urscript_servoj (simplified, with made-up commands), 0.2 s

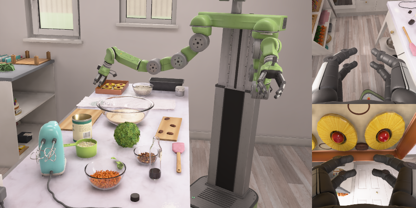R joints 71 44 16 49 154 101 48, 329 -840 948, 22 -37 -90, 86 51 0, 39, tips 18 -28 131, 18 27 130, -18 25 130, -18 -26 130. L joints 26 -26 84 95 127 138 -143, 475 384 1156, 64 30 -71, 43 -90 -1, 31, tips 18 24 147, 18 -23 147, -18 -24 147, -18 23 147. Torso joints 702. Base. Camera 1854 785 1519, -77 -56 -30, -60 80 3
right: servoj([1.2314, 0.7605, 0.2841, 0.8525, 2.6810, 1.7552, 0.8433])
right: rq_move(176)
right: set_thumb([0.018, -0.028, 0.131])
right: set_index([0.018, 0.027, 0.130])
right: set_middle([-0.018, 0.025, 0.130])
right: set_ring([-0.018, -0.026, 0.130])
left: servoj([0.4481, -0.4536, 1.4665, 1.6575, 2.2232, 2.4153, -2.4979])
left: rq_move(192)
left: set_thumb([0.018, 0.024, 0.147])
left: set_index([0.018, -0.023, 0.147])
left: set_middle([-0.018, -0.024, 0.147])
left: set_ring([-0.018, 0.023, 0.147])
set_torso([0.702])
set_base([0.000, 0.000, 0.0000])

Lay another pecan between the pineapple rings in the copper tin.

right: servoj([1.2111, 0.6852, 0.3840, 0.9366, 2.6042, 1.9047, 0.7918])
right: rq_move(177)
right: set_index([0.018, 0.028, 0.130])
right: set_middle([-0.018, 0.026, 0.130])
right: set_ring([-0.018, -0.027, 0.130])
left: servoj([0.4493, -0.4525, 1.4659, 1.6565, 2.2244, 2.4149, -2.4983])
left: rq_move(193)
left: set_ring([-0.018, 0.024, 0.147])
set_base([0.000, 0.000, 0.0004])
